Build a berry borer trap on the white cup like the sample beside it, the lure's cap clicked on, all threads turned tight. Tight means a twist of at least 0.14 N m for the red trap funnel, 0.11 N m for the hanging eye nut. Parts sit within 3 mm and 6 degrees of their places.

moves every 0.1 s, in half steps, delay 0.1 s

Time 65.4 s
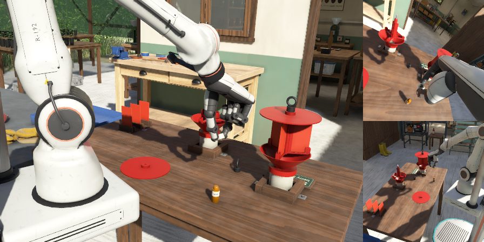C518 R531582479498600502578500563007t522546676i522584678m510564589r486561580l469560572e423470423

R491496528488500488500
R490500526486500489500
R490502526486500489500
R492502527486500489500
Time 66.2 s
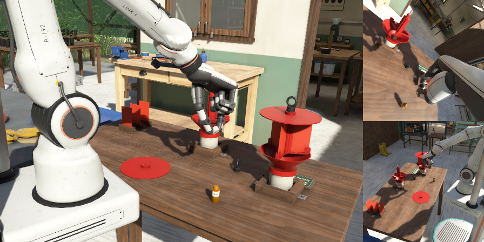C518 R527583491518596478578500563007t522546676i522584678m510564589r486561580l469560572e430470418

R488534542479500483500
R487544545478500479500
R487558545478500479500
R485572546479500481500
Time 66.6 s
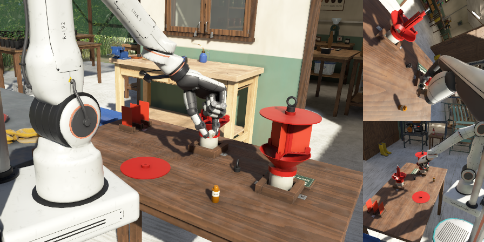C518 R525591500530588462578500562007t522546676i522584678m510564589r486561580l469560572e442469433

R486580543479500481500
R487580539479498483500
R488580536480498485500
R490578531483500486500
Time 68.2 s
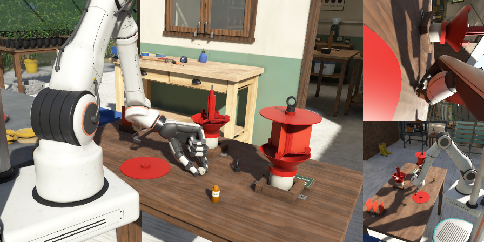C518 R521628514548564440578500562008t523545677i522584678m510564588r485561579l469560572e455490485

hold
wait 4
R502498495
hold
hold
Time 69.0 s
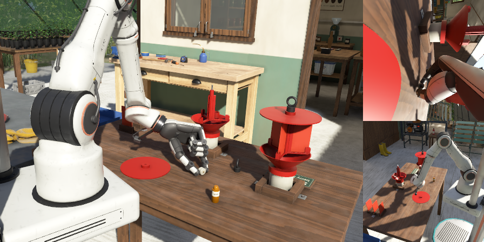C518 R521628514547564440578500562008t523545677i522584678m510564588r485561579l469560572e455490485

hold
R499502498
R499504498
hold
hold
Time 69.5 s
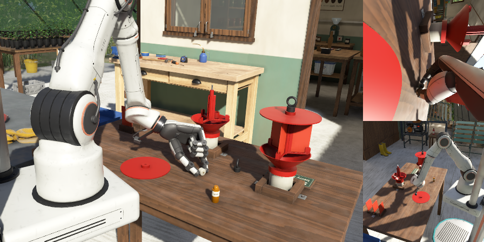C518 R521629514547564440578500562008t523545677i522584678m510564588r485561579l469560572e455490485

hold
R501502497
R501504497
Rt501508498
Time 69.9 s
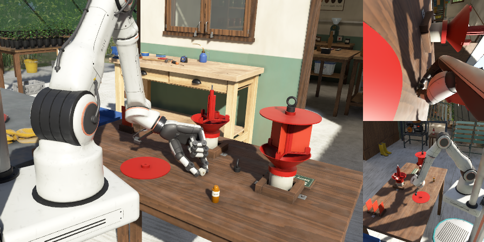C518 R521629514547564440578500562008t521545676i522584678m510564588r485561579l469560572e455491485

Rt502510497i501492498
Rt503512496i502490497m500500501
Rt503514496i502488496
Rt502510497i501490497
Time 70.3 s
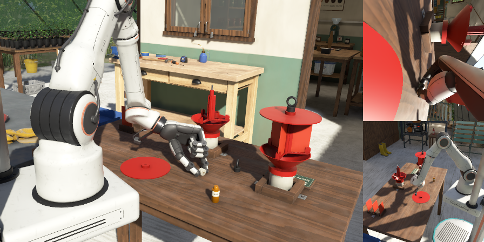C518 R521629514548564440578500562007t522546676i523585678m510564589r485561579l469560572e455491485

Rt500503499i500497499m500500499
R500500496500498500500t500499500i500501500
Rt500498500i500501500
Rt500498500i500502500
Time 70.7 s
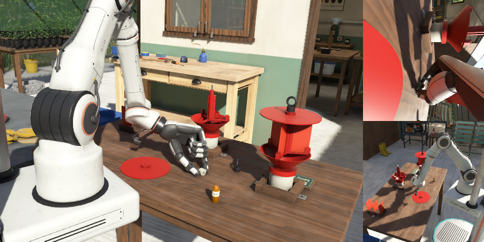C518 R521629514548564440578500563009t521545676i522586678m510564588r485561579l469560572e455491485

Rt500497500i500503500
R501498497500498500500t500494500i499508500m500500503r500499502l500499502
Rt500490500i499514500m500500506r500500505
R498494501t500493500m499499511r500497508l501497507
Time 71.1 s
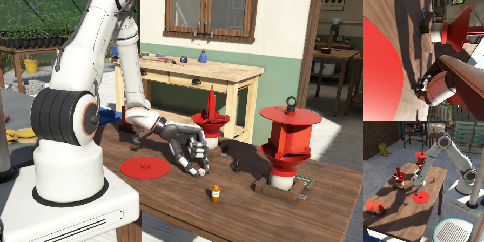C518 R521629514549564441577500564016t521540676i522591678m510564590r485561581l468559573e455491485

R491486509i500505500m499499506r500499504l502496506
R482474519502502499500t500500501m499501506r501496506l501498507
R480458524503502503500i500498501m500500503r500498507l501499506
R481446521508502508500i500498500m500500503l500501504
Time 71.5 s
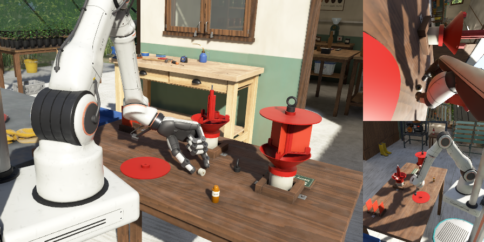C518 R519625517548565441578500563026t521534676i522600678m509563599r486557589l469555581e454489484

R495434502517502514500m500500503r500500503l501500502
R509426485527502521500m500500503r500500501
R516424477530500524500m500500503l501500501
R517424475531500526500m500500503
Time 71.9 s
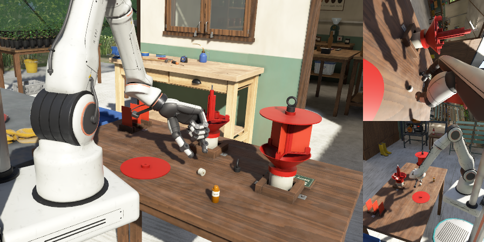C518 R518612518539578451578500563024t521535677i522598678m509562602r486557593l470555584e451478468

R518424472534502527500
R519430470534502527500m500500502
R518446472531500526500
R517460475528500525500
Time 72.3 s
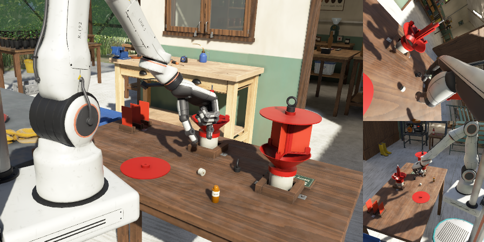C518 R521598513521594473578500562024t521535677i522598678m509562605r486557594l470556585e446469440

R515470480526500519500
R512478484523500516500
R509488485518502516500
R509492485515502513500
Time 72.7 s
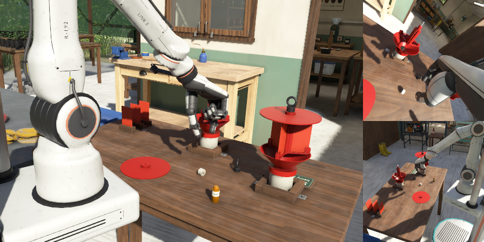C518 R523592511507599491578500563024t521535677i522598678m509562605r486557594l470556585e440469429

R508494488514500511500
R506494489513500510500
R506496489510500509500
R505498491510500509500
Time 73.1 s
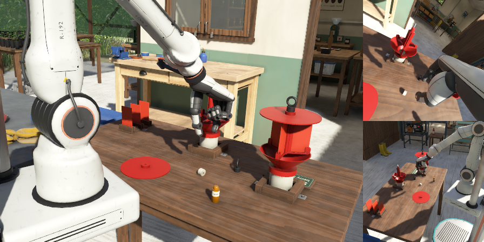C518 R524591509498600502578500563024t521535677i522598678m509562605r486557594l470556585e438469427

R507500490511500510500
R506502489511500510500
R508502488514500511500
R508504488516500512500
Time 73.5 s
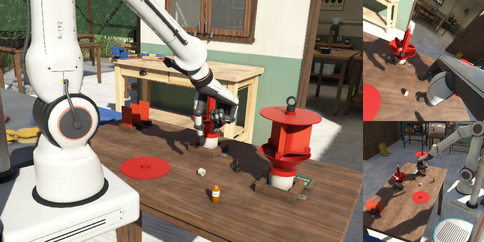C518 R525591507492599510578501562024t521535677i522598678m509562605r486557594l470556585e439469428

R511510484520500515500
R512518482523500518500
R515536480529500522500
R516558477530500524500
